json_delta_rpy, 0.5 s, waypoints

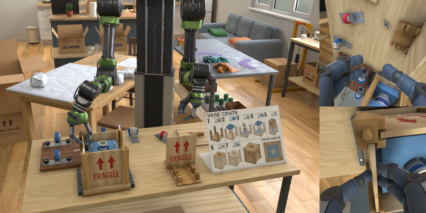R 630 -221 204, 17 18 -97, -40 91 10, 0, tips 0 -7 144, 12 10 145, -12 10 146. L 382 217 259, -19 -43 -88, 80 45 -39, 31, tips 0 24 145, 12 -23 147, -12 -23 146. Base. Camera 1874 274 952, -91 -11 -40, -13 99 2

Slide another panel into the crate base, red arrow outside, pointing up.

{"right": {"position": {"x": -1.5, "y": -27.5, "z": 33.9}, "grip": 0.07, "thumb": {"thumb_x": 0.0, "thumb_y": -4.2, "thumb_z": 0.1}, "index": {"index_x": 0.0, "index_y": 4.2, "index_z": 0.3}, "middle": {"middle_x": 0.0, "middle_y": 4.1, "middle_z": 0.3}}, "left": {"position": {"x": 55.9, "y": 14.9, "z": -32.3}, "rotation": {"roll": 1.7, "pitch": -15.6, "yaw": -5.4}, "thumb": {"thumb_x": 0.0, "thumb_y": 0.3, "thumb_z": -0.1}, "index": {"index_x": 0.0, "index_y": -0.1, "index_z": -0.1}, "middle": {"middle_x": 0.0, "middle_y": 0.4, "middle_z": -0.1}}, "base": {"forward": 0.2, "left": 0.4, "turn_left": 0.0}}
